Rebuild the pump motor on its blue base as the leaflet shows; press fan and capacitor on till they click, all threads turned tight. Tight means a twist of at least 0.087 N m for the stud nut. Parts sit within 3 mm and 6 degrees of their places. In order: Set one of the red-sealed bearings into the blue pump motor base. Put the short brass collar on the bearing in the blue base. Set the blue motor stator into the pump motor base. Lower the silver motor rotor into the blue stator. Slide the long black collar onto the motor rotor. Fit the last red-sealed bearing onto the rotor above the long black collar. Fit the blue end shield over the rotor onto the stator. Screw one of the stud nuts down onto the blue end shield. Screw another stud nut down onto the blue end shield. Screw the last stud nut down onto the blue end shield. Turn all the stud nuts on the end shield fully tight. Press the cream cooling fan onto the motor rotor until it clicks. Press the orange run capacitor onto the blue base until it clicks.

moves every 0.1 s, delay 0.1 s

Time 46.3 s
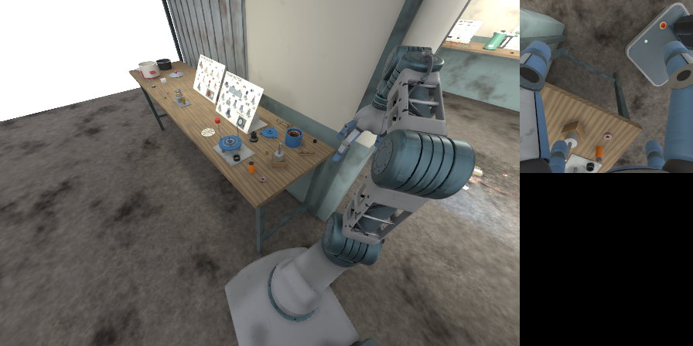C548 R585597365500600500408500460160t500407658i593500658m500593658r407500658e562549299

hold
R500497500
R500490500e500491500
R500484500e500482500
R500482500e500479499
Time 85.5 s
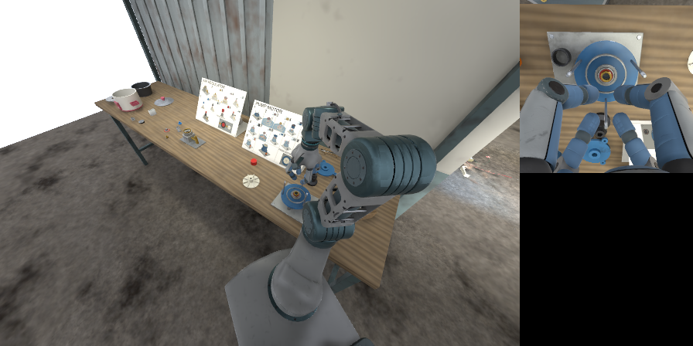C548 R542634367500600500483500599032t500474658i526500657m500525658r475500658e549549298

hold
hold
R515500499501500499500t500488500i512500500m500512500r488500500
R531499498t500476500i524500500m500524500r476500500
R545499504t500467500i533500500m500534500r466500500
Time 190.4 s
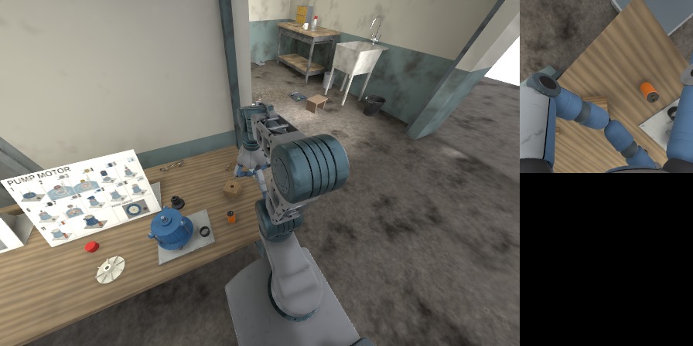C548 R490631362498600501413499450002t500490628i621500641m500511628r380500641e519550298

R450500468501455501500
R451500467501456501500
R453501465501456501500e493499503
R454503463501455501500
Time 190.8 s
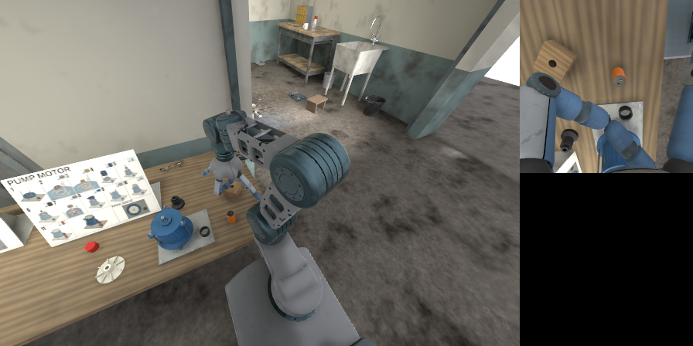C548 R469631349497600501462500407002t500490628i621500641m500511628r380500641e519551298

R455506462501455501500
R457508462501456501500
R458511463502456501500
R459515465502458501500
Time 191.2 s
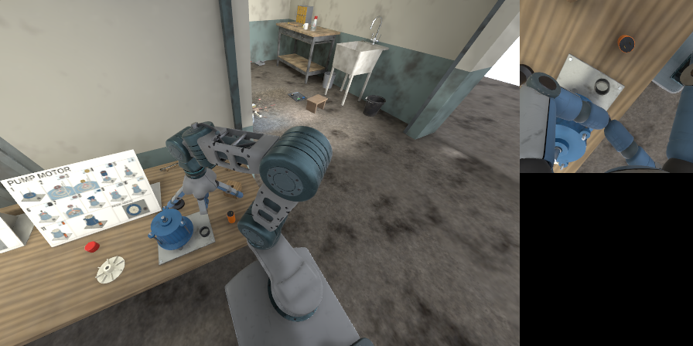C548 R450634333496600501527501404002t500490628i621500641m500511628r380500641e514550301

R466517474501464501500
R474516484501473501500
R486510493500486501500
R496503498500496501500
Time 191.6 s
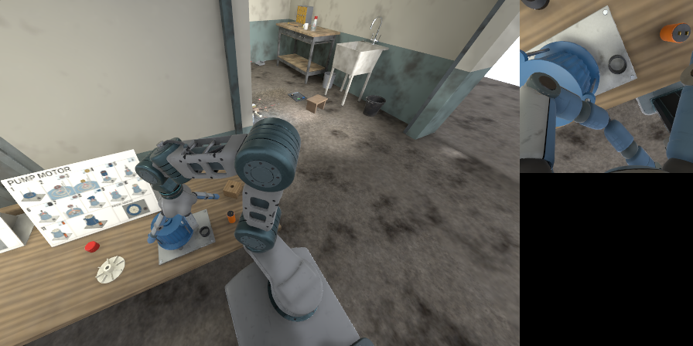C548 R435640321496600501572504431002t500490628i621500641m500511628r380500641e503549304

hold
hold
R500500501
hold
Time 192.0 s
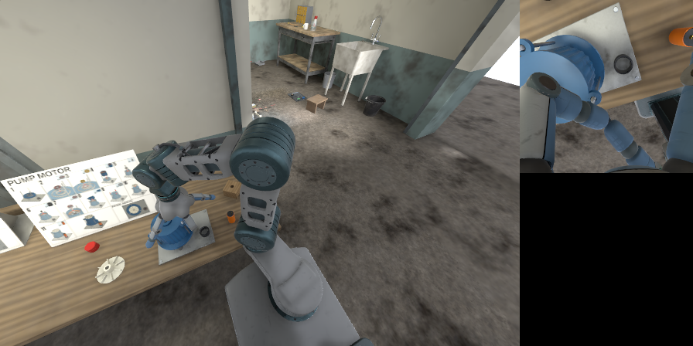C548 R434641321495600501575504434002t500490628i621500641m500511628r380500641e502549304

hold
R500500501
R500500501
hold
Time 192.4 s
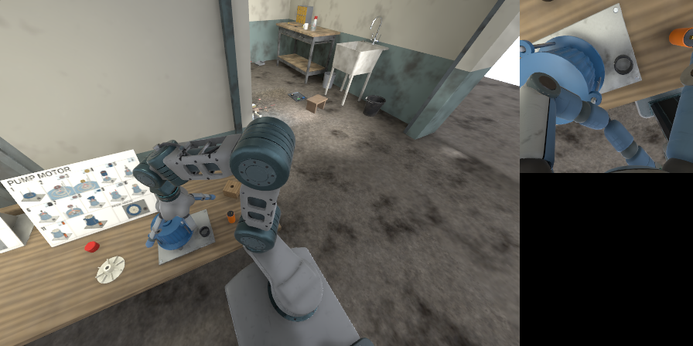C548 R434641321495600501574504433002t500490628i621500641m500511628r380500641e502549304

hold
R495500501
R490501501
R488502501
R490502500
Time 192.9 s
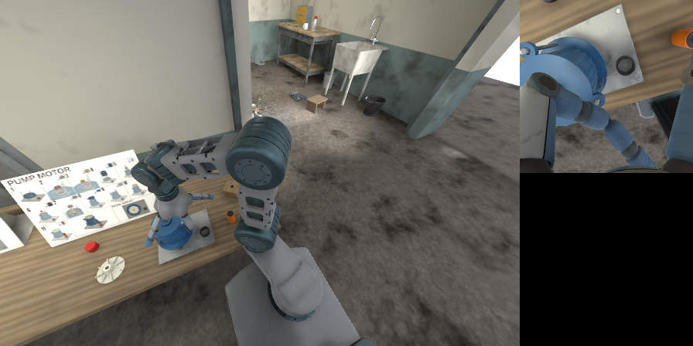C548 R432641322495600501574504433002t500490628i621500641m500511628r380500641e500548304

hold
hold
R500500500
hold
hold
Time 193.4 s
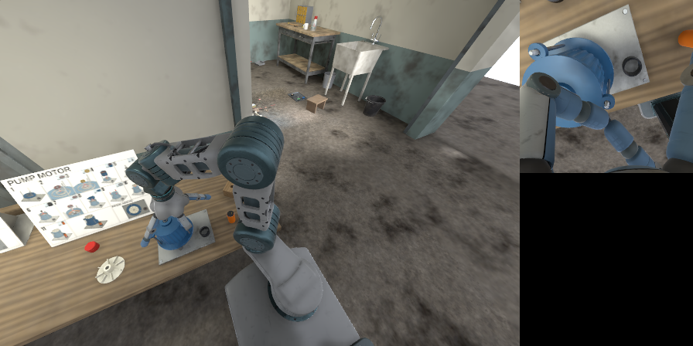C548 R429642322495600501574504433002t500490628i621500641m500511628r380500641e497548305

hold
hold
hold
R501500499
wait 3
R499506501
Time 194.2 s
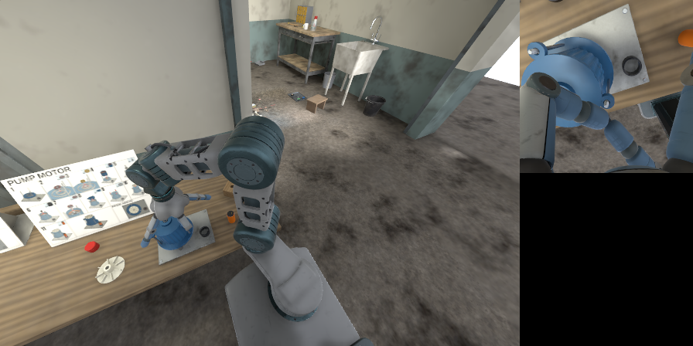C548 R429642321495600501574504433002t500490628i621500641m500511628r380500641e497548305

R498511501
R499513501
R500510500
R500508500
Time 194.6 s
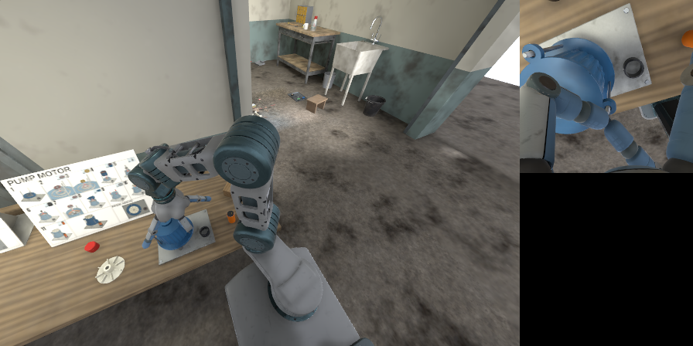C548 R429645322495600501574504433002t500490628i621500641m500511628r380500641e495549305

R500507500
R500506500
R501506500
hold
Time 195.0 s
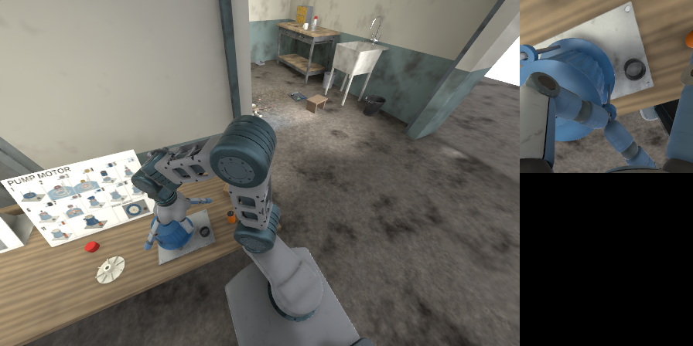C548 R429648322495600501574504433002t500489628i621500641m500510627r380500641e494549306

Ri501500499r499500499
hold
hold
R500502500498524503500i501500499r499500499
R500502500497548505500t500502499i501500499m500499500r499500499
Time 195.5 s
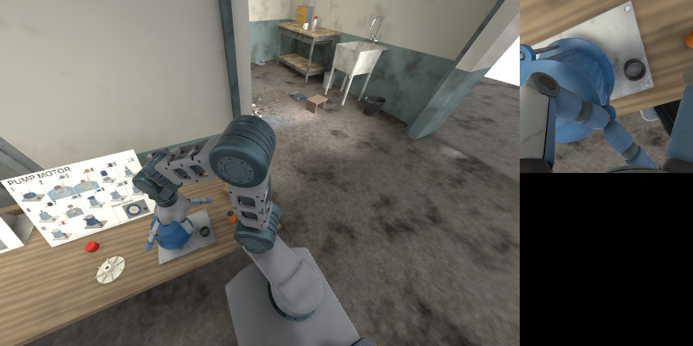C548 R429649322495600501572504431000t500489628i622500640m500509625r379500641e494549306

R500502500495558506500i501500499e507500487
R500502500494559506500i501500499r499500499
R499502500492560507500t500502498i501500499r499500499
R499502500491559507500i501500499
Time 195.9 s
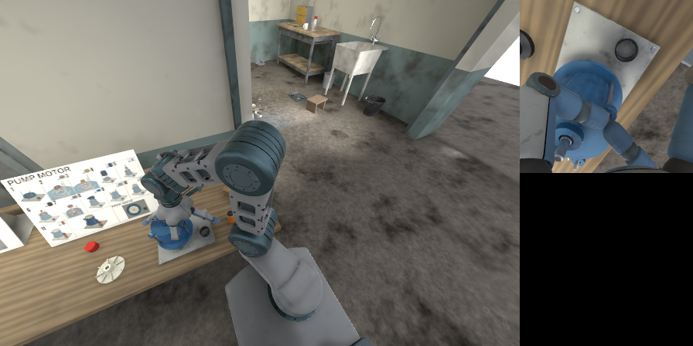C548 R429649322486599501498501400001t500489628i623500639m500509625r378500640e497548302

R500502500490559506500i502500498m500499501r499500499
R499502501489559506500t500501499r499500499
R499502501488558505500
R499502501487558503500r499500499
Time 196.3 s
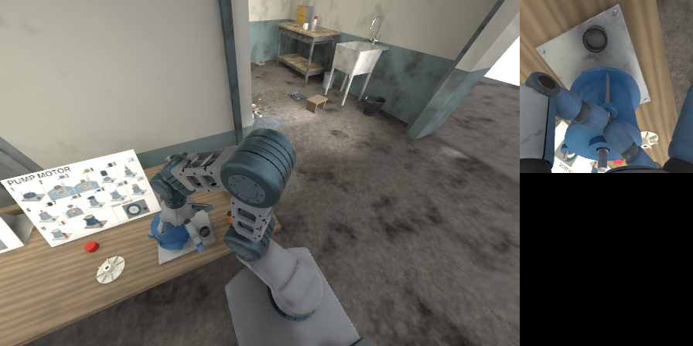C548 R429649322478597502424484437001t500489628i625500637m500509625r377500639e500549296

R499502501486558501500r499500499
R500502500486558501500t500502499
R499502500486559501500t500502499m500499500r499500499
R499502501486559501500r499500499e489500486
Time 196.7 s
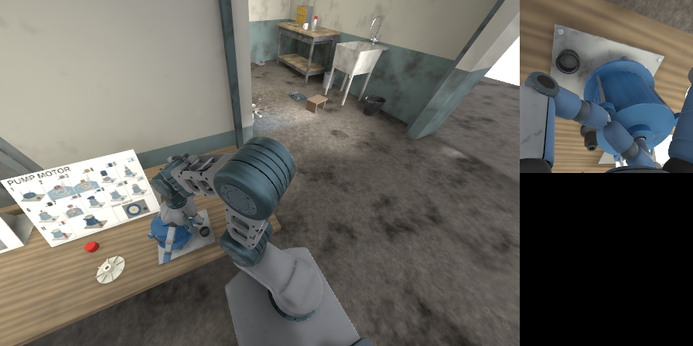C548 R429649321477597502404477517002t500489628i625500637m500510625r376500639e498549291

R499502501487558501500r499500499
R499502501487558501500r499500499
R499502501487558501500r499500499
R499501501486558501500t500501499r499500499
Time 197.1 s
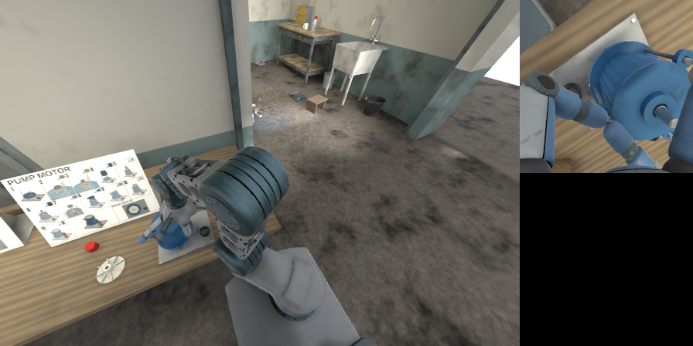C548 R429649321478597502451487586002t500489628i625500637m500510626r375500637e495549286

R499500502487559502500r499500499
R500500502487559502500r499500499
R500500502487558501500
R500501502486558501500
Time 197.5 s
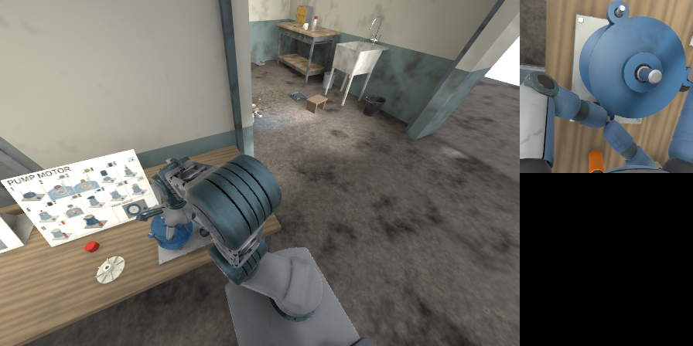C548 R429649321477597502532505595002t500488628i625500637m500509625r374500636e492549282

R500501502487558501500
R500500501487559501500t500501500
R500500501487559501500
R501501501487558502500
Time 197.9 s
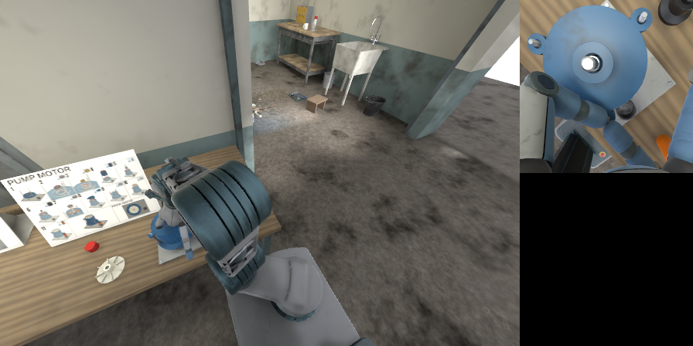C548 R428649321478598502591520536002t500488628i625500637m500509625r374500636e489549279

R500501501487557502500e490499491
R500501500487553501500e486499489
R500501500492534500500
R500501500497513500500
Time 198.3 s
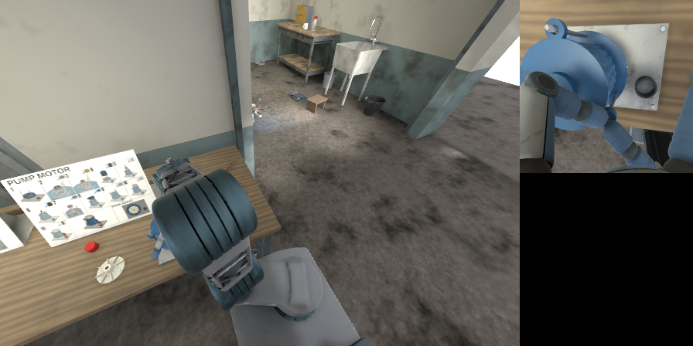C548 R428649322478597502588521458002t500488628i625500637m500509625r374500636e484548275

R501500500500502500500
hold
R500501499
R500501500
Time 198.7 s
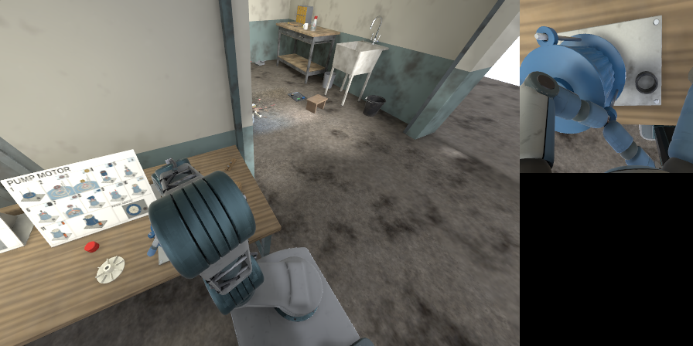C548 R429649322478597502586521453002t500488628i625500637m500509625r374500636e484548274

Rt500500499
Rt500498500m500502500
Rt500495500m500505500
hold
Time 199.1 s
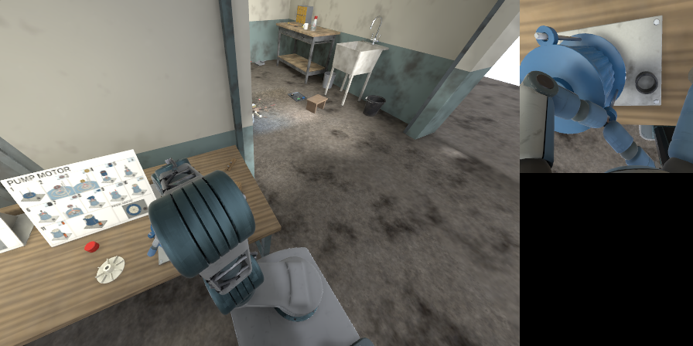C548 R429649322478598502586521454004t500487628i625500637m500510625r374500636e484548274

Rt500498500
Ri499500501m500502501r501500501
Rm500502502
R500499500503488500500
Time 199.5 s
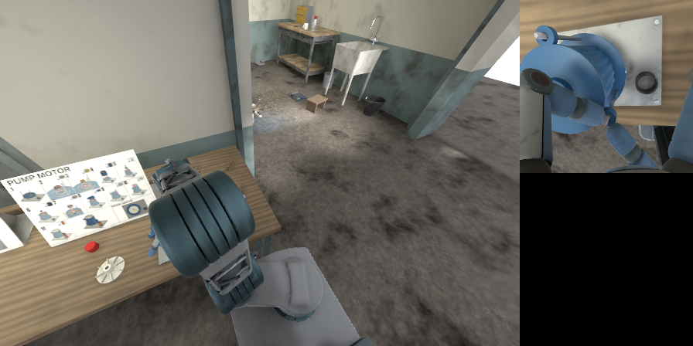C548 R429649322478597502586521454011t500484628i625500637m500514626r374500637e484548274

R500498500508466500500t500500499r501500501
R500498500511450499500
R500498501512445499500
R500498500513444499500
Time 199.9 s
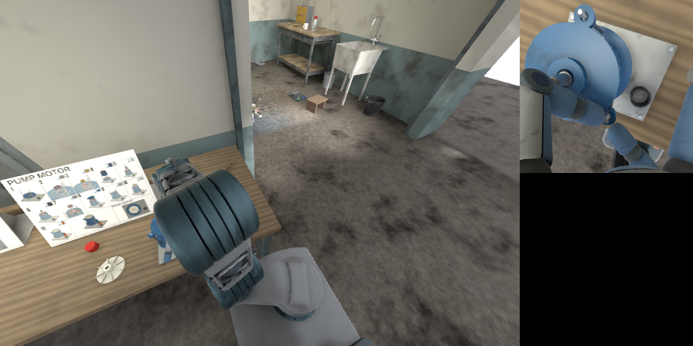C548 R428649322478597502597522505012t500484627i624500638m500515627r375500638e485548275

R500498500513444499500
R500498500513444499500
R500500501513444498500
R501500500513444499500
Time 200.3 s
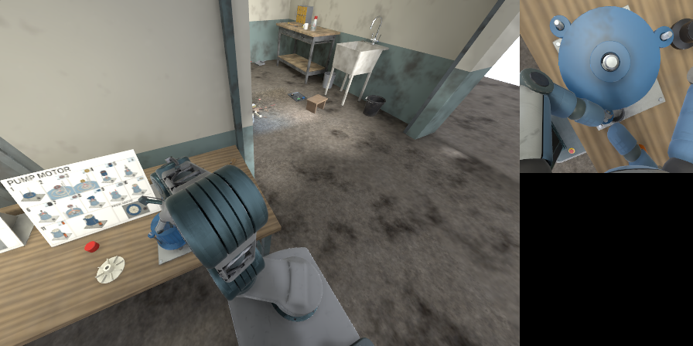C548 R428648322477597502562513578012t500484627i624500638m500515627r375500638e487549276

R501500499512444499500e504500504
R500500500512444499500
R499500500513444499500
R500500500513445499500
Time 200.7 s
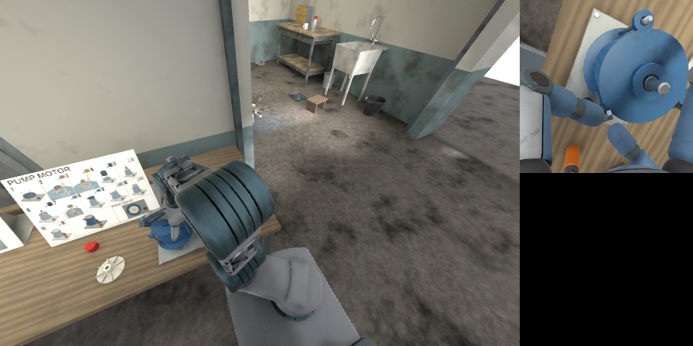C548 R429648322477597502485495599012t500484627i624500638m500515627r376500638e490549279

R501500500513445499500
R500500500513444498500
R500500501513444498500
R500499501513444499500
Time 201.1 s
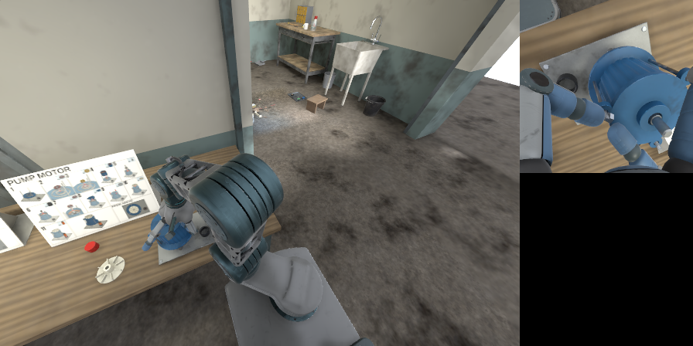C548 R429648321478597502418480554012t500484627i624500638m500515627r376500638e493549282

R500500500513444499500
R500500500513445499500
R500500500512445498500
R501500500512444498500e505500509
